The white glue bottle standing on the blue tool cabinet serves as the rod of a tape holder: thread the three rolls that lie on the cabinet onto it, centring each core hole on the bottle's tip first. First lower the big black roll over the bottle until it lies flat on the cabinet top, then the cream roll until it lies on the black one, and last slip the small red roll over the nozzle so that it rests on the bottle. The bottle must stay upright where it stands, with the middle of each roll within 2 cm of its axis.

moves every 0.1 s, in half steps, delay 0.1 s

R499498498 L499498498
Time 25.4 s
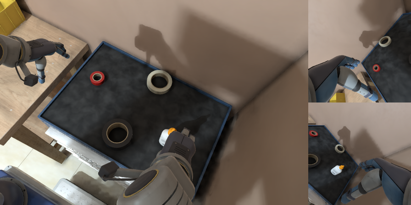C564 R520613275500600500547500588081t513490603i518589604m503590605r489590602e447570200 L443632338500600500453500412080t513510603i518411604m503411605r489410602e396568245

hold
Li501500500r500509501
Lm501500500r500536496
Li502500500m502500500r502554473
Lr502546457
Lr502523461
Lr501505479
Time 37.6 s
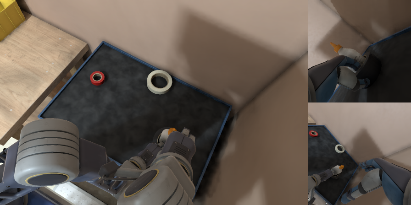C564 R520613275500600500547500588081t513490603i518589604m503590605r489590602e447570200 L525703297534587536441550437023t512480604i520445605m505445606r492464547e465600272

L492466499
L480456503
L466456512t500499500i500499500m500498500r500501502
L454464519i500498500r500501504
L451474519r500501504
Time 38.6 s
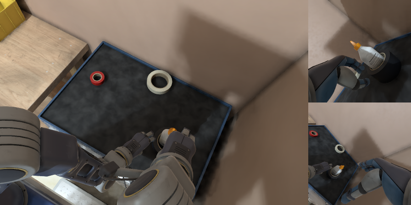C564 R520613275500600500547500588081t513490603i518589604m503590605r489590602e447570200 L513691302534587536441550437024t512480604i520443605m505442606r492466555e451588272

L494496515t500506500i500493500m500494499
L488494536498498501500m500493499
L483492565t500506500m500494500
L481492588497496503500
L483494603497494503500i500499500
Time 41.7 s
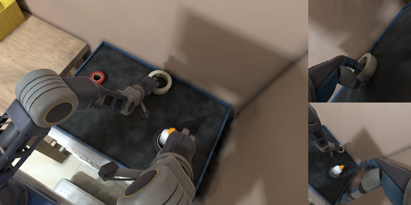C564 R520613275500600500547500588081t513490603i518589604m503590605r489590602e447570200 L519707366526590534445543428017t512477605i520448606m505448606r492466555e454610303

Lt501489498i499501499m500506499r500500497
Li499503499
L499494498m499506498
L500480497t500492498r500500498
L501460492r500500498
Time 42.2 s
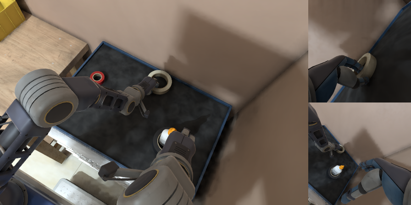C564 R520613275500600500547500588081t513490603i518589604m503590605r489590602e447570200 L519707366526591534445542428015t513476604i520448605m506449606r492466553e454609303

L501436473
L504418451500502500500r500500498
L506412434500504500500t500490497i500504498m500507497r500500498
L506412428500504500500t501489497i500505498
L507414425500504500500t501488497r500499498
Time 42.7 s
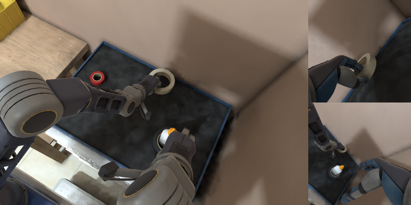C564 R520613275500600500547500588081t513490603i518589604m503590605r489590602e447570200 L520690357526591533444542429014t513476604i519448605m505449606r492466550e450596293

L508414424500504500500
L507414425500504500500
L507414423500504500500r500499499
L508422417500504500500
L508432408500504500500
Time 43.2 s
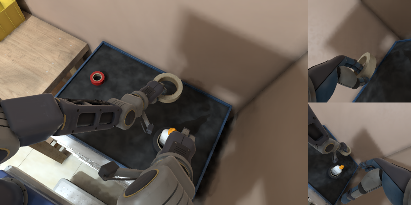C564 R520613275500600500547500588081t513490603i518589604m503590605r489590602e447570200 L522667337527591532441542431014t513476604i520449605m505449606r492465548e441581273

L509454400501504502500
L512474393500504500500e476482458
L510494394500504500500
L509506403
L508508424
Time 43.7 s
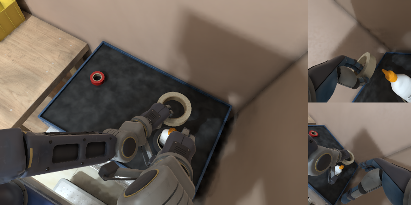C564 R520613275500600500547500588081t513490603i518589604m503590605r489590602e447570200 L524657313529591531439542433014t513476604i520449605m505449606r492465547e434575259

L504504451500502500500
L500500474
hold
hold
hold
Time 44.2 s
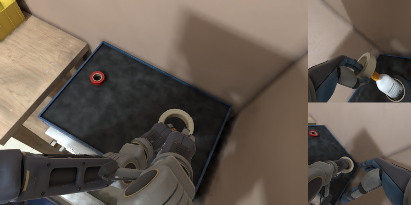C564 R520613275500600500547500588081t513490603i518589604m503590605r489590602e447570200 L525659299529591531438542434014t513476604i520449605m505449606r492465547e434575255

L499512498
L499530498501500502500
L496548495
L494556492501500502500
L494562489501500504500t500488497i499504499r500499499
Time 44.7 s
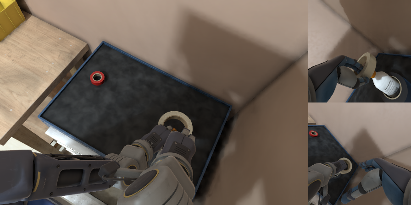C564 R520613275500600500547500588081t513490603i518589604m503590605r489590602e447570200 L525665298528591531438542434014t513475604i520449605m505449606r492465547e438576256

L495562491
L497562493
L497560497
L499558498
L499554498
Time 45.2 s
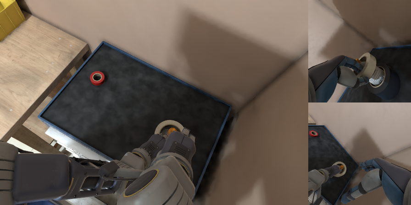C564 R520613275500600500547500588081t513490603i518589604m503590605r489590602e447570200 L525682297526591531437540434014t513475605i520449605m505449606r492464546e449583258

L497544497
L497532497
L497522500
L497514500
L499506498
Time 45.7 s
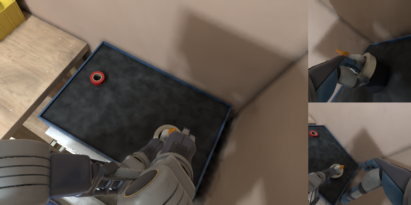C564 R520613275500600500547500588081t513490603i518589604m503590605r489590602e447570200 L525694297526591531437540434014t513475605i520449605m505449606r492464546e457590260

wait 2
Lt500491498i500503499m500506498
Lt500497499i500501499m500502499
Lt500501500i500499500m500499500
Lt500503500i500497500m500497500
Lt500504500i500496500m500497500
Lt500503500i500497500
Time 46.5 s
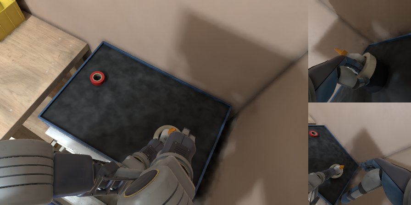C564 R520613275500600500547500588081t513490603i518589604m503590605r489590602e447570200 L525695297526591531437541434018t513477605i520446605m506447606r492464546e458590261

Lt500501500m500496500r500501501
Lt500499500m500497499r500501504
Lm500498499r500501505
L497486497m500500499r500500506
L496472498t500499500r500501504
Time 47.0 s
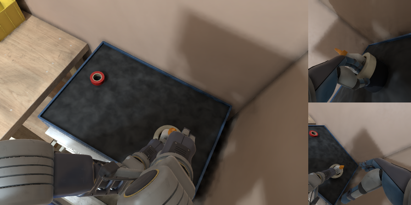C564 R520613275500600500547500588081t513490603i518589604m503590605r489590602e447570200 L525695297526591531437541434022t513479605i520444605m506443605r492465550e458590261

L487460503r500501504
L473456509
L458460515
L451468519
L457478517
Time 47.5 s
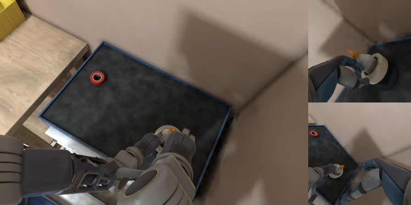C564 R520613275500600500547500588081t513490603i518589604m503590605r489590602e447570200 L518685300526591531437541434021t513478605i520444605m506443605r492466555e449583260

L470484511
L484492505
L494496499
hold
hold
L489498512498498501500t500506500i500493500m500494500
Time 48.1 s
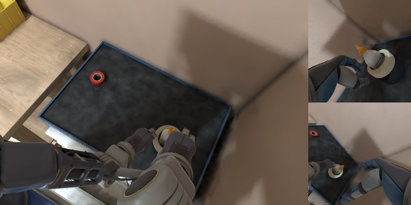C564 R520613275500600500547500588081t513490603i518589604m503590605r489590602e447570200 L513682302526591531437541434021t513478605i520444605m506443605r492466555e444580261

L477500529497496503500t500518500i500482500m500482500
L462500549493494503500t500528499i500471500m500472500
L451502563491492505500t500525499i500478500m500476500
L441504576489490506500
L436506580488490507500i500495499
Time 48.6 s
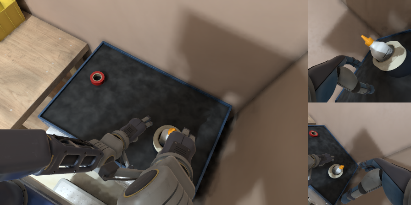C564 R520613275500600500547500588081t513490603i518589604m503590605r489590602e447570200 L506683312522593528439536430070t512501605i520418606m506419606r492466555e440579265

L436508583488490507500
L437510581489490506500i500498500
L437512581489490506500
L437514581488490507500
L437514581488488507500
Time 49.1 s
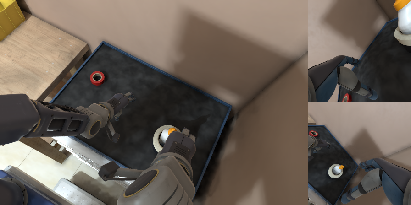C564 R520613275500600500547500588081t513490603i518589604m503590605r489590602e447570200 L491686332515597520443525422080t512508604i520413605m506414605r492466555e434579276

L437516581489488506500
L437518581489490506500
L437520581489490506500
L437522579489490506500
L437522579489490506500
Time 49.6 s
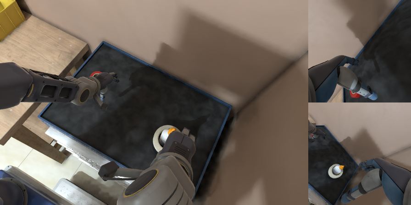C564 R520613275500600500547500588081t513490603i518589604m503590605r489590602e447570200 L474691355507599511450513414080t512508604i520413605m506414605r492466555e428583291

L442522575489490506500
L449522567491492505500
L462516549494494505500
L474510531497496503500
L488504514
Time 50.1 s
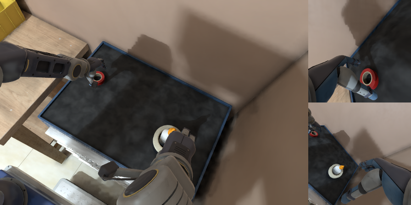C564 R520613275500600500547500588081t513490603i518589604m503590605r489590602e447570200 L459698375500600501458501409080t512508604i520413605m506414605r492466555e422590305

hold
L499496498500500500500
hold
hold
L500498497
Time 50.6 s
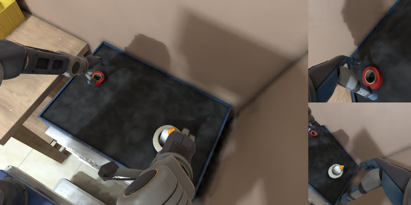C564 R520613275500600500547500588081t513490603i518589604m503590605r489590602e447570200 L457698377500600500458500409080t512508604i520413605m506414605r492466555e421591306

hold
L500498497
L500498497
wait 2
L499510498t500493501i500504500m500505500
L499524498
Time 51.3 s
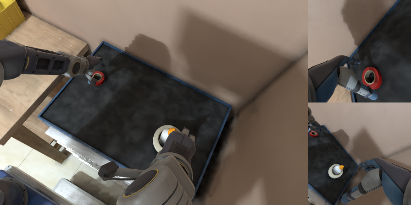C564 R520613275500600500547500588081t513490603i518589604m503590605r489590602e447570200 L457698377500600500458500409080t512508604i520413605m506414605r492466555e421591306

L500532497i500504500m500505500
L500534497t500496500i500504500m500505500
L499528498t500497500i500505500m500505500
L499518498t500497500m500505500
L499506498t500497500i500504500m500505500
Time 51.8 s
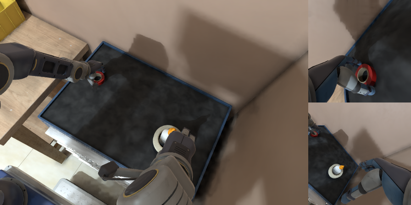C564 R520613275500600500547500588081t513490603i518589604m503590605r489590602e447570200 L457706377500600500458500409066t513500605i520421606m506421605r492466555e423595310

Lt500497500i500504500m500505500
L499500498t500497500i500504500m500505500
Lt500497500i500504500m500505500
Lt500502500i500504500m499500500
Li500504500m500499500
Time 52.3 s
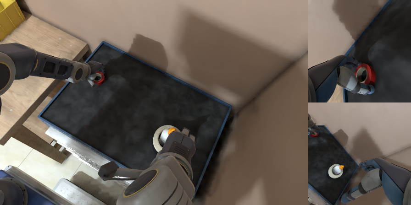C564 R520613275500600500547500588081t513490603i518589604m503590605r489590602e447570200 L457708377500600500458500409058t513497605i520427605m506427605r492466555e423596311

Lt500499500i500499500m500501500
Lt500492500i500501500m500504500
Lt501487500i500502500m500506499r500500497
L497498500t500488500i500505500m500506499
Lt500489500i500507500m500507499
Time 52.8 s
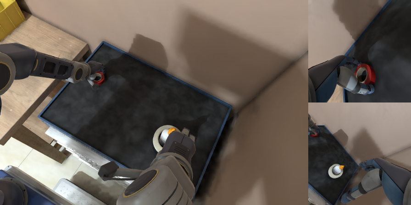C564 R520613275500600500547500588081t513490603i518589604m503590605r489590602e447570200 L457708377500600500458500409056t513497605i520428605m505427605r492466555e423596311

Lt500489500m500508499r500500498
Li499506500r500500498
Lm500507499r500500498
L500490497
L503474495r500500498
L514458486500506500500
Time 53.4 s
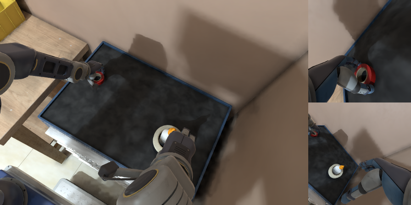C564 R520613275500600500547500588081t513490603i518589604m503590605r489590602e447570200 L457708377500600500458500409055t513496605i520429606m505428605r492466550e423595311

L533446468500516500500
L549444453500526500500r500499498
L562448443500530500500
L568450438500532500500
L570452434500534500500
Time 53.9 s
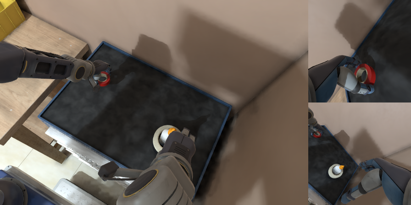C564 R520613275500600500547500588081t513490603i518589604m503590605r489590602e447570200 L467695368500600500444500417055t513496605i520429606m505428605r492465548e420588303

L568452435500534500500
L569452436500534500500
L569450436500534500500
L569450436499532498500
L569452436499532498500
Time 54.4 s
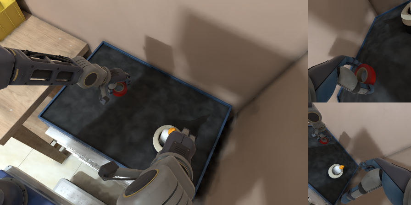C564 R520613275500600500547500588081t513490603i518589604m503590605r489590602e447570200 L484683352500600500423500436055t513496605i520429606m505428605r492465547e418582296

L569452436500534500500
L569452436500534500500
L568452435500534500500
L568454435500534500500
L571454435499534498500
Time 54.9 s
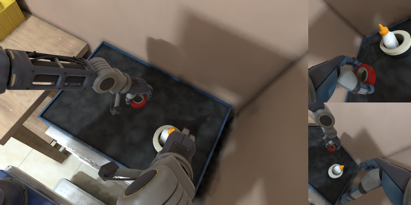C564 R520613275500600500547500588081t513490603i518589604m503590605r489590602e447570200 L505669334500600500406500466055t513496605i520429606m505428605r492465547e419581294

L573460434499534498500
L573470431500534500500
L571480432500532500500
L569492436499530498500
L555500448499526498500
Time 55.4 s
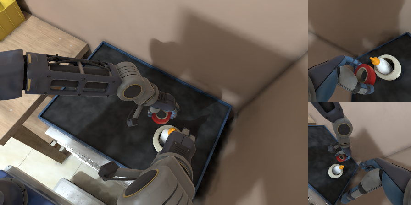C564 R520613275500600500547500588081t513490603i518589604m503590605r489590602e447570200 L524660316500600500400500497055t513496605i520429606m505428605r492465547e426585295

L538504461500518500500
L521502478502510499500
L508500491
L500498497
hold
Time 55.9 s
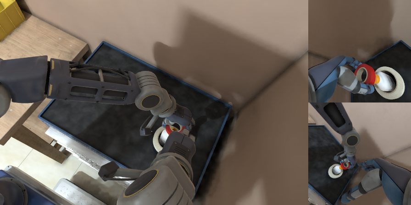C564 R520613275500600500547500588081t513490603i518589604m503590605r489590602e447570200 L534661307500600500401500512055t513496605i520429606m505428605r492465547e433589298

hold
L496512498498500501500
L495524497
L495532497
L497532497
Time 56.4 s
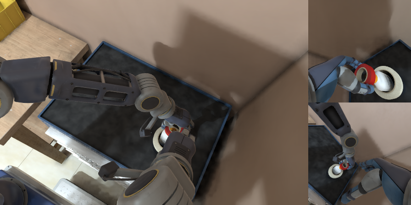C564 R520613275500600500547500588081t513490603i518589604m503590605r489590602e447570200 L534665307500600500401500512055t513496605i520429606m505428605r492465547e433590298

L497530497
L499526498
L499524498
L499522498
L497520497
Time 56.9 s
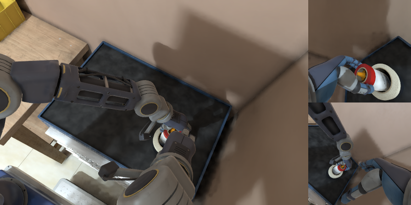C564 R520613275500600500547500588081t513490603i518589604m503590605r489590602e447570200 L533673307500600499401500512055t513496605i520429606m505428605r492465547e435592300

L499520498
L499516498
L499510498
L499504498
hold
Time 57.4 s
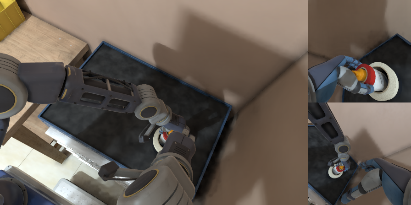C564 R520613275500600500547500588081t513490603i518589604m503590605r489590602e447570200 L534677307500600500401500512055t513496605i520429606m505428605r492465547e437594301

hold
Lt500491500i500504500m500505500r500499500
Lt500497500i500501500m500502500
Lt500501500i500499500m500499500r500501500
Lt500503500i500497500m500497500r500501500
Lt500505500i500495500m500495500
Lt500509500i500490500m500489500r500501504
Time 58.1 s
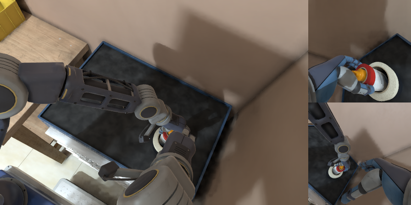C564 R520613275500600500547500588081t513490603i518589604m503590605r489590602e447570200 L533678307500600500401500512059t513498605i520427606m505427605r492465547e437594301

Lt500505500m500492500
Lt500502500r500501506
L499496498r500500505
L499482498t500499500
L499464498
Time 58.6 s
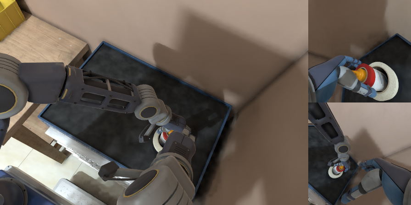C564 R520613275500600500547500588081t513490603i518589604m503590605r489590602e447570200 L533678307500600500401500512075t513505605i520417606m505417605r492466552e437594301

L499440498r500500501
L495422497
L481416489
L465424482
L438448470
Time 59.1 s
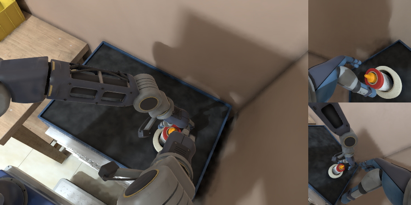C564 R520613275500600500547500588081t513490603i518589604m503590605r489590602e447570200 L532662306500600500401500512074t513504605i520417606m505417605r492466555e431588297

L415472461
L404484457
L405486458
L412486461
L421488463
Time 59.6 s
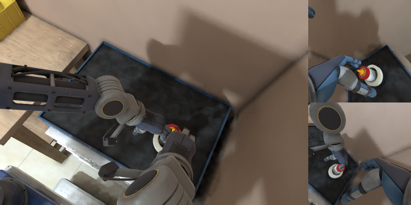C564 R520613275500600500547500588081t513490603i518589604m503590605r489590602e447570200 L513654298500600500401500512074t513504605i520417606m505417605r492466555e412576285

L441492471
L459494481
L478496489
hold
hold
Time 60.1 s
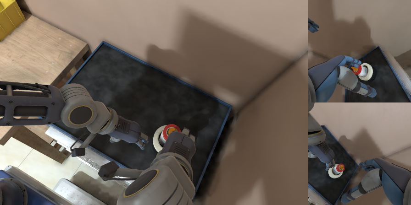C564 R520613275500600500547500588081t513490603i518589604m503590605r489590602e447570200 L497652291500600500401500512074t513504605i520417606m505417605r492466555e401571275

hold
hold
hold
hold
hold
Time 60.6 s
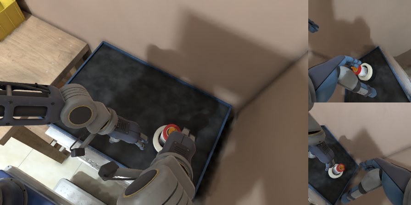C564 R520613275500600500547500588081t513490603i518589604m503590605r489590602e447570200 L497652291500600499401500512074t513504605i520417606m505417605r492466555e401571275

hold
hold
hold
hold
hold
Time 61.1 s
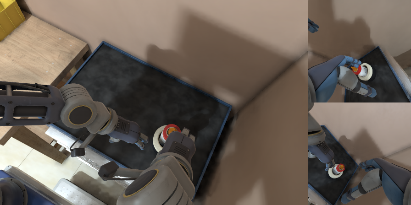C564 R520613275500600500547500588081t513490603i518589604m503590605r489590602e447570200 L497652291500600499401500512074t513504605i520417606m505417605r492466555e401571275

done
